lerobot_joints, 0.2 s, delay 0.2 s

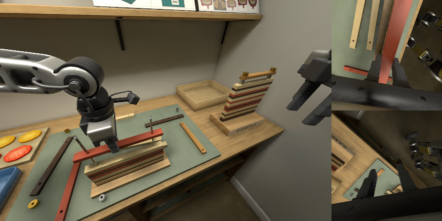R joints 130 73 -98 116 -65 112 -32, 329 -320 341, 0 0 -100, -98 19 0, 43. L joints 120 46 -111 128 -73 79 9, 328 155 217, 0 1 -100, -92 -39 0, 23. Torso joints 466. Base. Head 0 38. Camera 126 0 503, 79 0 -61, 0 -100 0
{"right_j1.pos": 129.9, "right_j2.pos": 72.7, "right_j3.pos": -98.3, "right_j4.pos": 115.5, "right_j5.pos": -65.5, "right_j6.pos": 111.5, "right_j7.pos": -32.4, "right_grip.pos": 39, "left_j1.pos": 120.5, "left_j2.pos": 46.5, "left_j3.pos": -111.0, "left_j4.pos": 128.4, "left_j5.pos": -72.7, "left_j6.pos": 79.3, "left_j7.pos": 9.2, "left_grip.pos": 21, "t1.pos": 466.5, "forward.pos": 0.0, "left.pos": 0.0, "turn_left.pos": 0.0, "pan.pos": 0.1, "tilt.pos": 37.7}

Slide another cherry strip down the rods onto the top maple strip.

{"right_j1.pos": 129.9, "right_j2.pos": 72.7, "right_j3.pos": -98.2, "right_j4.pos": 115.5, "right_j5.pos": -65.4, "right_j6.pos": 111.6, "right_j7.pos": -32.4, "right_grip.pos": 39, "left_j1.pos": 113.9, "left_j2.pos": 45.6, "left_j3.pos": -115.7, "left_j4.pos": 129.8, "left_j5.pos": -82.5, "left_j6.pos": 73.6, "left_j7.pos": 12.2, "left_grip.pos": 0, "t1.pos": 465.4, "forward.pos": 0.0, "left.pos": 0.0, "turn_left.pos": 0.0, "pan.pos": 0.1, "tilt.pos": 37.7}
